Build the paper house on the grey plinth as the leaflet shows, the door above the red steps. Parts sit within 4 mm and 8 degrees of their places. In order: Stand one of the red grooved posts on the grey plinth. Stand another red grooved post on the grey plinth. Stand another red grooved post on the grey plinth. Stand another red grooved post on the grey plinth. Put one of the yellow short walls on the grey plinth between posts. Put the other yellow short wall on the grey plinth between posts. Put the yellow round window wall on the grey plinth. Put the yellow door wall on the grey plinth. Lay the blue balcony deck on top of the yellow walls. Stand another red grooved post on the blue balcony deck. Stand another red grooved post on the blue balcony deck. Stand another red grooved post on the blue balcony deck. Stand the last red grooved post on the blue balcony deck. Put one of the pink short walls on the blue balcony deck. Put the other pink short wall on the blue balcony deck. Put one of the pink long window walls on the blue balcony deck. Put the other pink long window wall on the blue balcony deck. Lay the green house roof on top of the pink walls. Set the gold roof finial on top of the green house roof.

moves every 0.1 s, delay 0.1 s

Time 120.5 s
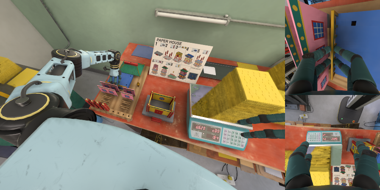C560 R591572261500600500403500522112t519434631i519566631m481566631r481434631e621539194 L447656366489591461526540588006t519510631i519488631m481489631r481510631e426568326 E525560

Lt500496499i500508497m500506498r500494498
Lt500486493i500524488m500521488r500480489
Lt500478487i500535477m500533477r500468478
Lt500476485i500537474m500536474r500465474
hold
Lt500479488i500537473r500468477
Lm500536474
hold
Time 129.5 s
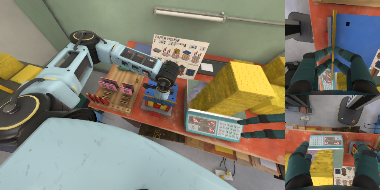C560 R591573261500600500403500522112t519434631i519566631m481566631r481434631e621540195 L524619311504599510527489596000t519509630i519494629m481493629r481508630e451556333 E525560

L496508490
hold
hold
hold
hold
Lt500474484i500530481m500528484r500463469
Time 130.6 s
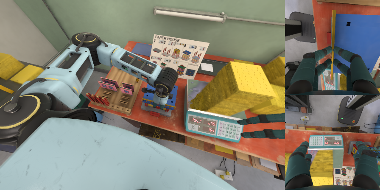C560 R591573261500600500403500522112t519434631i519566631m481566631r481434631e621540195 L523621308504599509527490596000t519508630i519493630m481492630r481508630e451557333 E525560

hold
L498500500500500500500
L499501501496500501500
L499503502492500503500
L499504502492500503500
L499505501
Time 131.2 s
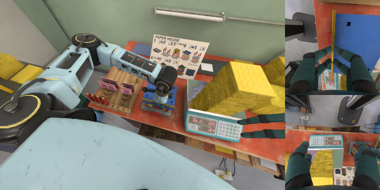C560 R591573261500600500403500522112t519434631i519566631m481566631r481434631e621540195 L523622309502600503527496596000t519508630i519493630m481492630r481508630e450558333 E525560

L499505500
L499506500499500500500
L499506500
L499506500
L499506500
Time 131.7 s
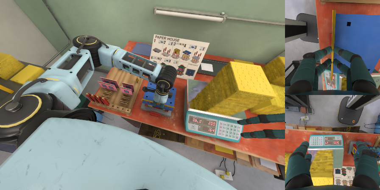C560 R591573261500600500403500522112t519434631i519566631m481566631r481434631e621540195 L523624309501600500527499596000t519508630i519493630m481492630r481507630e450559332 E525560

L499505499
hold
L498502499
hold
hold
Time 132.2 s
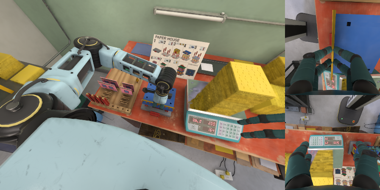C560 R591573261500600500403500522112t519434631i519566631m481566631r481434631e621540195 L523626309501600501527499596000t519508630i519493630m481492630r481507630e451560332 E525560

hold
Lt500487493i500518491m500516492r500479487
L499499500t500501500i500501500m500501500r500501500
Lt500502500i500498500m500498500r500502500
Lt500504500i500496500m500496500r500504500
Lt500510500i500488500m500488500r500510500
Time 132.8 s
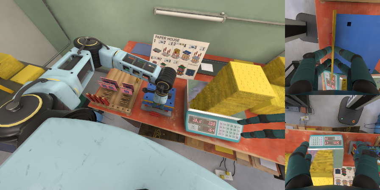C560 R591573261500600500403500522112t519434631i519566631m481566631r481434631e621540195 L523626309501600501527499596004t519511630i519491630m481490631r481511630e451560332 E525560

Lt500516500i500481500m500481500r500516500
Lt500512501i500485501m500486501r500513501
Li500491500m500492500
Li500497500m500498500
hold
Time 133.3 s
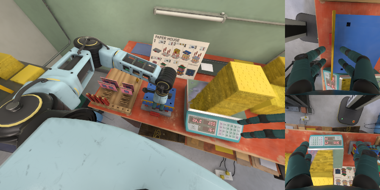C560 R591573261500600500403500522112t519434631i519566631m481566631r481434631e621540195 L523626309501600501527499596035t519526631i519475631m481474631r481524631e451560332 E525560

L499495499
L498488499
L492482503
L481479508
L466482516
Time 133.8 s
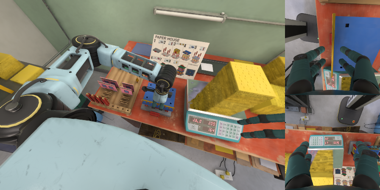C560 R591573261500600500403500522112t519434631i519566631m481566631r481434631e621540195 L521621310501600501527499596036t519526631i519474631m481474631r481525631e448558333 E525560

L451486523
L441491528e435489489
L435493530e430489482
L431495529500501501500
L429498525
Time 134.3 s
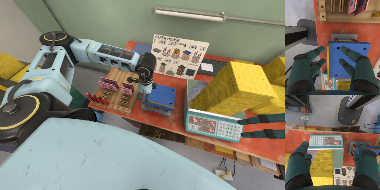C560 R591573261500600500403500522112t519434631i519566631m481566631r481434631e621540194 L500617321502600501527499596036t519526631i519474631m481474631r481525631e423554328 E525560

L427501520
L426505515
L425509509
L425512503499501502500
L426515498
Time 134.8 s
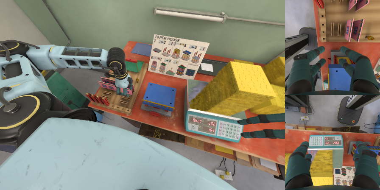C560 R591573261500600500403500522112t519434631i519566631m481566631r481434631e621540195 L474619327502600501528499596036t519526631i519474631m481474631r481525631e401553313 E525560

L428516495
L432517492
L439517492
L451520493e483494456
L465524495e490498474
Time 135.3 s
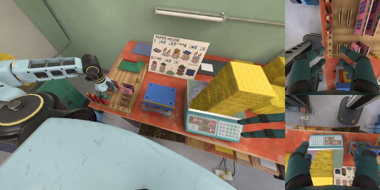C560 R591572262500600500403500522112t519434631i519566631m481566631r481434631e622539195 L446626325501600500528500596036t519526631i519474631m481474631r481525631e384549285 E525560

L478526497
L489523498
L495517498
L498510498
hold
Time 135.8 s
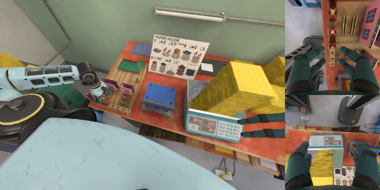C560 R591573262500600500403500522112t519434631i519566631m481566631r481434631e622539195 L440634324500600500529500596036t519526631i519474631m481474631r481525631e383550283 E525560

hold
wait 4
L501499499
hold
hold
hold
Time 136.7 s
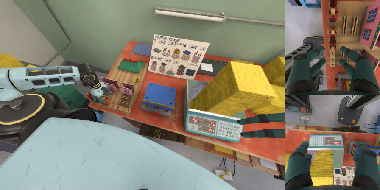C560 R591573262500600500403500522112t519434631i519566631m481566631r481434631e622539195 L441635324500600500528500596036t519526631i519474631m481474631r481525631e384550283 E525560

L501507499t500494500i500505500m500506500r500494500
L501515499t500488500i500511500m500512500r500488500
L501519499t500488500i500511500m500512500r500488500
L500517499t500495500i500510500m500505500r500494500
L500513499t500496500i500504500m500505500r500496500
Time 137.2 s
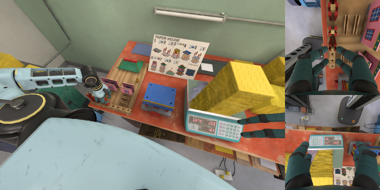C560 R591573262500600500403500522112t519434631i519566631m481566631r481434631e622539195 L441639324500600500528500596016t519515631i519483631m481484631r481515631e384550286 E525560

L500510499t500497499i500503499m500504499r500496499
L500506499t500491497i500509496m500510496r500490496
L500504499i500511496m500510496r500489496
Lt500491497i500514495m500510496r500490496
Lt500490497i500515495r500492497
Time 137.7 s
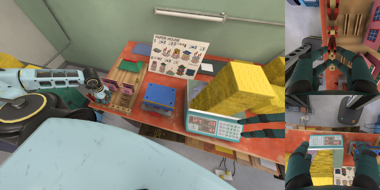C560 R591573262500600500403500522112t519434631i519566631m481566631r481434631e621539195 L441642325500600500528500596014t519514631i519484631m481493628r481506628e385551288 E525560

Lt500490496i500516494m500507497r500493496
L499499499t500489496i500517493m500508496r500492496
L499493499t500488495i500518492m500509495r500491495
L500484499i500520492m500511495r500490495
L503471500t500487494i500521491m500511494r500489494
L507461501
L518454504
